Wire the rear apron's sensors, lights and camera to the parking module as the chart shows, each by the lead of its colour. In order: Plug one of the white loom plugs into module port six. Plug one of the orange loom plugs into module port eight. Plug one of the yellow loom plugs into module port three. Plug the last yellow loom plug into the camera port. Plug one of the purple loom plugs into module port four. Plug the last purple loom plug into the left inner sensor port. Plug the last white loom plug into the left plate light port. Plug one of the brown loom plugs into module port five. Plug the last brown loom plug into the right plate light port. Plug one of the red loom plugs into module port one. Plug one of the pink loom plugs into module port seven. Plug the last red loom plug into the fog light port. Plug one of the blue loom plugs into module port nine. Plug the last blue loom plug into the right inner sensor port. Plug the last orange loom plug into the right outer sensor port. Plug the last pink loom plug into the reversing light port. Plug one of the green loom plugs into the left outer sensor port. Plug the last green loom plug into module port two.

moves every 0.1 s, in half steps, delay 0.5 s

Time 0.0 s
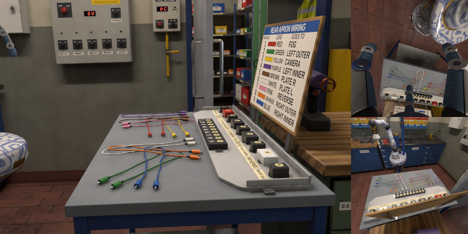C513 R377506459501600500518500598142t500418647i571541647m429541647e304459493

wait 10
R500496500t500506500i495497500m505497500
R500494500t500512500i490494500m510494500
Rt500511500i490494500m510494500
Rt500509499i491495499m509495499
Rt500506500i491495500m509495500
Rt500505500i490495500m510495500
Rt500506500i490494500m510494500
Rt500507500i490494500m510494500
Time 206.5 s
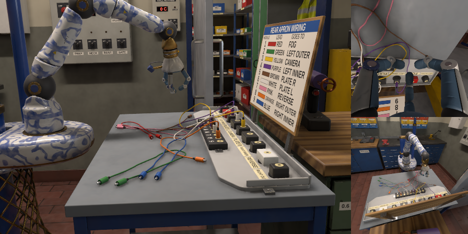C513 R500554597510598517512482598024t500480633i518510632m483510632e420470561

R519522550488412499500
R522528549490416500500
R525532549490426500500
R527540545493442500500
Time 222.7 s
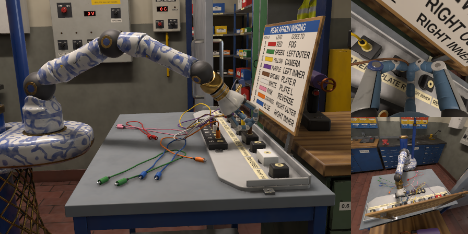C513 R563572519568573510515499401000t500488632i505500630m496505630e447503540

Rt500493500i513509502m491505502
R500500500t500495500
Rt500498500i504502500
hold
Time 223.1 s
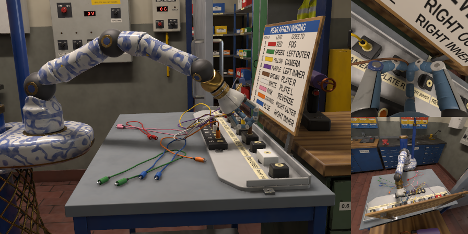C513 R563571519568573509515499401001t500488633i505501631m493505630e447503540

hold
Rt500501500
R496496499
R475480498
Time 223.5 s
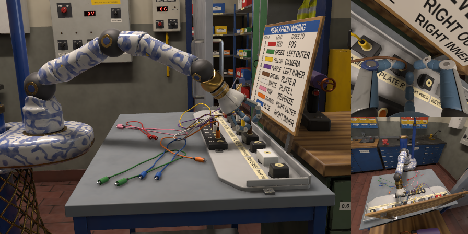C513 R563571519568573509515499401024t500480632i518510633m483510633e447502540

R450462495e464436507
R424452491
R405454491
R401464488
R412474491
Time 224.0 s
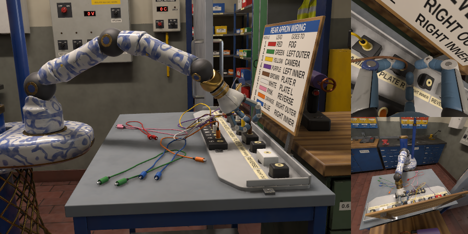C513 R561570519568573509515499401024t500480632i518510632m483510633e445499540

R447488496
hold
hold
hold
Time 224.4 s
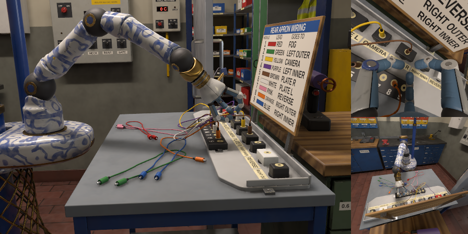C513 R542560517568572509515498401024t500480632i518510632m483510633e431481539

R470490509
R442480518499498502500
R416478530490492510500
R409486542483482522500
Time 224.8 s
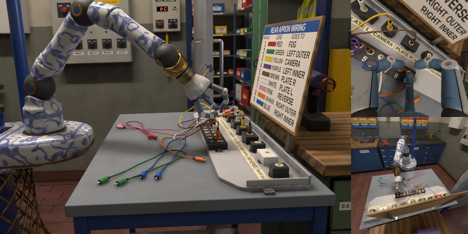C513 R536559516568573509515499401024t500480632i518510632m483510633e426476539

R406496552474468535500
R407506555468458546500
R409518559468450553500
R413530560471446557500
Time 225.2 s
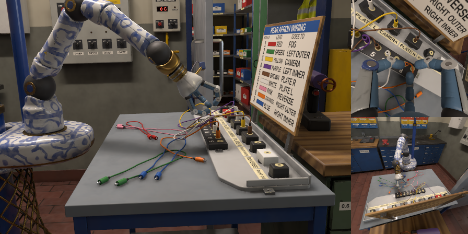C513 R525556520566575509517496402024t500480632i518510632m483510633e418470542

R421538555477448555500
R430546554485456548500
R438550548491468535500
R449554540496480524500
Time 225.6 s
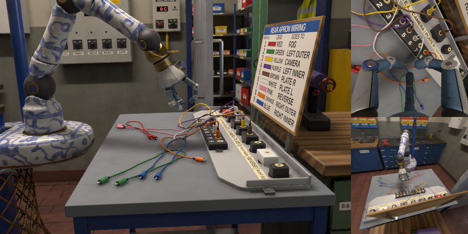C513 R504557532538592506548486413024t500480632i518510632m483510633e411464553

R466550525499490512500
R483542515
R493524507
R496508502
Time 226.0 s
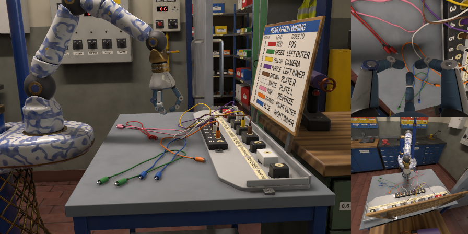C513 R488567543505600501576496435024t500480632i518510632m483510633e414466558

hold
hold
R491500496t500497501i502501501m497501500
R478504493t500491501i507504501m492504500
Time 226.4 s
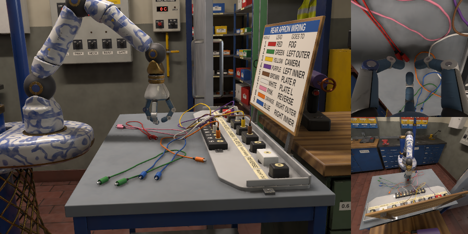C513 R482576547500600500578500438024t500480632i518510632m483510633e416467560

R471506490t500487502i512507503m488507503
R471504490t500486506i513508507m487507507
R472504491499502502500m491505506
R471508492t500495504
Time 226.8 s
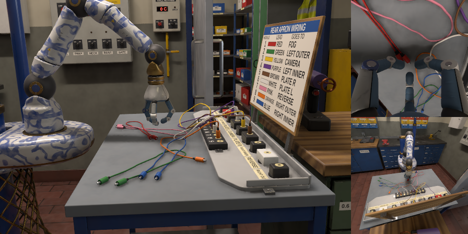C513 R482576547500600500578500438025t500480632i518510632m483511633e416467559

R471508492
R472508491t500499501
R472508491500502500500
R478508493
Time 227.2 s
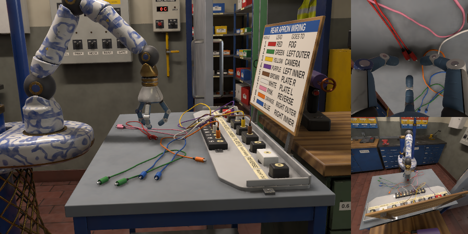C513 R475578545500600500578500437056t500464638i531518639m469518639e412465559

R486504495
hold
hold
hold
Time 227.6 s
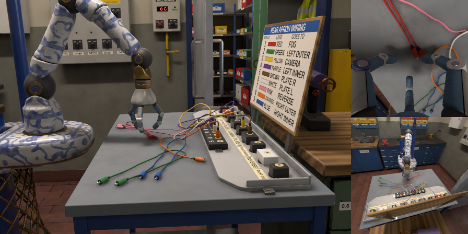C513 R469580543500600500578500437059t500462640i533519640m468519639e410464558

R503512502
R505524503
R506526502
R503524502
R500518500
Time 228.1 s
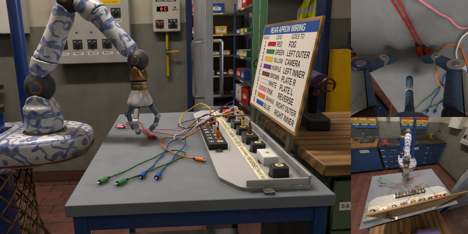C513 R467580542500600500577500437059t500462640i533519640m468519639e409463557

R497514501
R496514499
R493514500i503502502
R483512500i506503503
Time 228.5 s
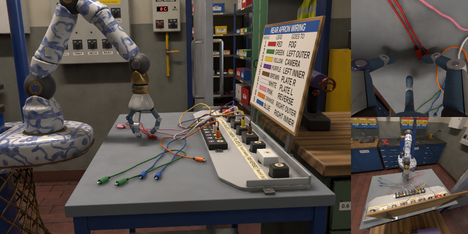C513 R468585543499600500577500437059t500462640i533519640m468519639e413465558

R472508502i507503503
R463504501i506502502
R462500499i502500501
R462500499i500499500
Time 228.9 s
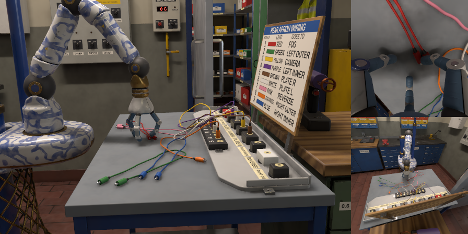C513 R468587543500600500577500436056t500462640i528517637m468519639e413466557

R467498499i498499500
R483490500i498499500
R503480499t500502498i496498497m502499497
R517472500t500508493i492495492m507496493
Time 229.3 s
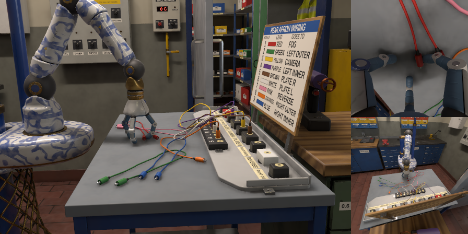C513 R462588543500600500577500437061t500462640i535520640m468519639e410464557

R529468500t500511493i489494493m510494494
R538470501i490495496m509495497
R545476502i492495499m506497499
R550484505t500502500m505497500
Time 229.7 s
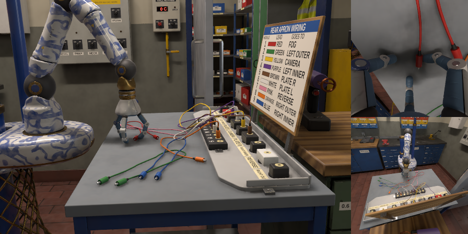C513 R457587543500600500577500437060t500462640i534519640m468519639e406462557

R553488504t500503500i496498500m504497500
R551490503t500504500
R551492503t500505500
R545496504t500503499i498499498m502499498
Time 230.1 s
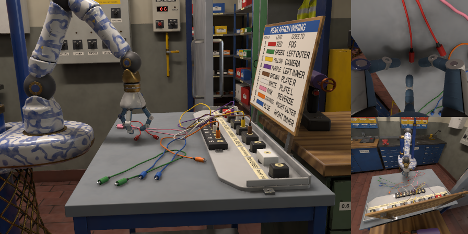C513 R463580543500600500577500437036t500473633i522513633m478513633e406462557

R538498504t500504498i495497497m506497497
R521498502t500500499i499499500m501500500
Rt500502499i496498498m504498498
R500500500t500500501i503501501m497502501
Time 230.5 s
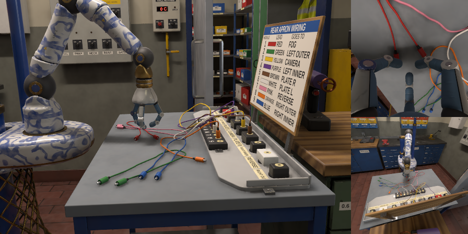C513 R474578544499600500577501437027t500477633i518511633m482510633e413465558

Ri503501501
R499502502501498498500
R490518515t500500501
R484538528500496500500
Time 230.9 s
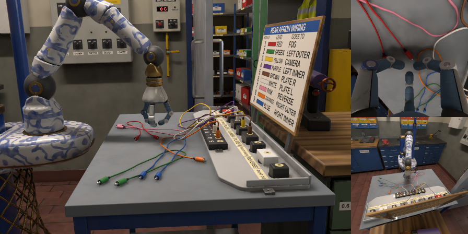C513 R481577544499600500577500437020t500480631i515509631m485508631e416467559

R484550530498496499500
R486552524499496497500
R490542515
R495532507
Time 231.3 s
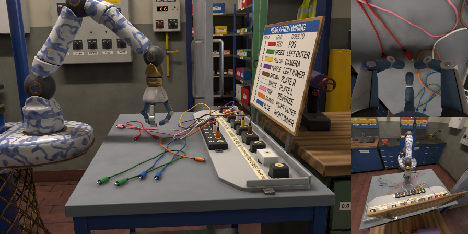C513 R481578545500600500578500437023t500480632i517510632m483510632e416467559

R498516503
R499506502m500500501
Ri500500501
Rt500498501
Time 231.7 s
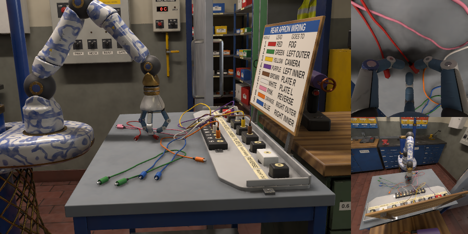C513 R477589551501600500579499439024t500480633i517510632m483510632e420469561

Rt500498502
Ri501501502m499500502
R500504500t500501501i499500501m501499501
Rt500504501i496498501m503498501
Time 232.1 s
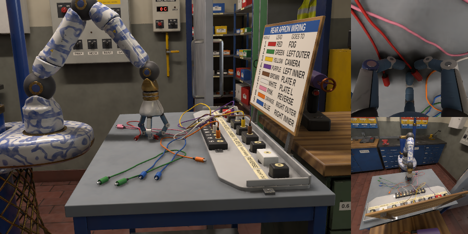C513 R477591551501600500580499439023t500481632i517510632m483510632e420470561

Rm504498501
Rt500504501i496498501m504498501
Rt500503501i496498501m504498501
Rt500503500i500500501m500500501
Rt500504500i501501500m499501500
Rt500504500
Rt500504500
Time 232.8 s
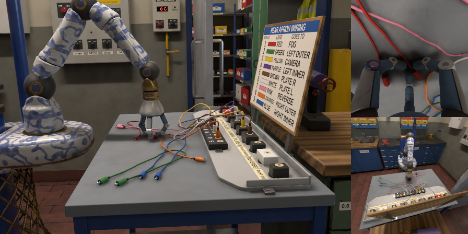C513 R477591551501600500580499439014t500485632i513508632m486508632e420470561

R498504499t500504501
Rt500504501
Rt500504501
Rt500504501
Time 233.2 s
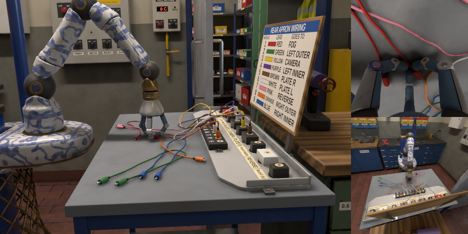C513 R477591551501600500580499439011t500490632i513508632m487508632e420470561

Rt500504501
Rt500504501
Rt500501499i497497499m503498499
R501504498t500501498i496496498m504497498
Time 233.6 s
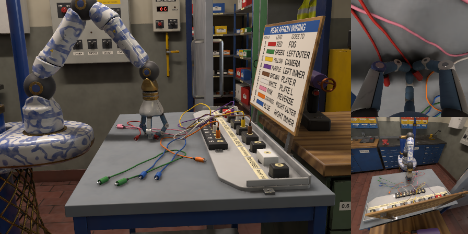C513 R477591551501600500580499439009t500494632i513508632m486508632e420470561

R500498500
R500492500t500502499
R500484500t500502499
R500476500i497498499m501500500
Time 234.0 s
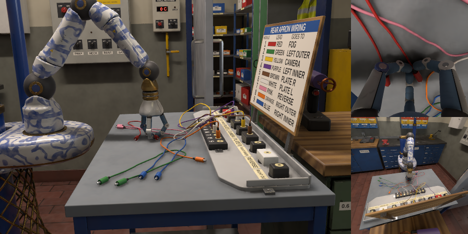C513 R477591551501600500580499439007t500498632i514509632m487508632e420470561

R500468500
R500464500
R500476500
hold
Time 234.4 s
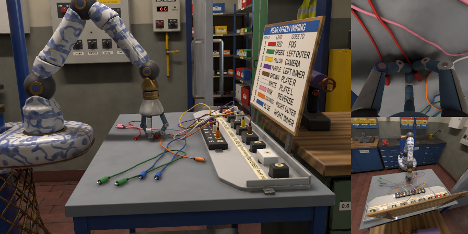C513 R477589551501600500579499439005t500497632i513508632m489506631e419469561

hold
hold
R502466501
R504430508502502501500
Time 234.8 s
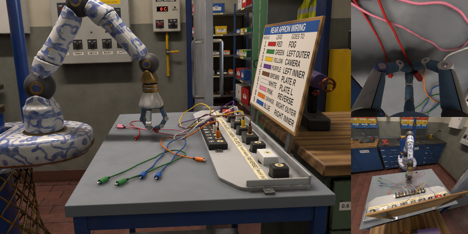C513 R477583551501600500580499439005t500497632i513508632m488506632e415467561

R509408526507508497500
R521402548514514493500m502500499
R536418571527524489500
R552440584540534488500i496497498
R573462584548542489500
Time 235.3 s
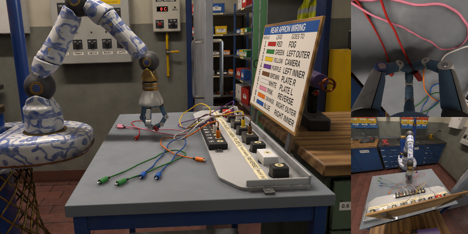C513 R477578552501600500579499439005t500497632i513508632m488506632e412465561

R591476576557546491500m502499499
R605484562565548493500
R613488551568548496500
R618486539568544500500
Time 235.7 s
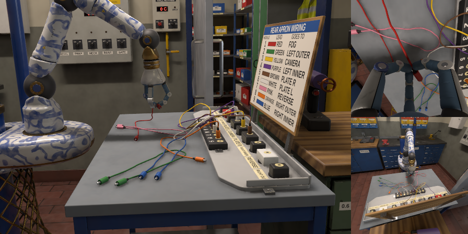C513 R483559564508599514570504429005t500497632i513508632m489506631e405462560

R618486532565538503500
R617498527557530502500
R609514521547524503500m502500499
R581540512532516503500
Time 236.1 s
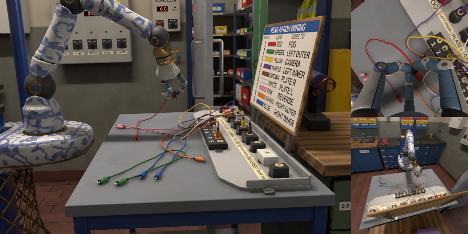C513 R504553581523584548544535417004t500497632i513508632m489506631e417468557

R549560502521510502500
R522560496
R506550495
R499528497
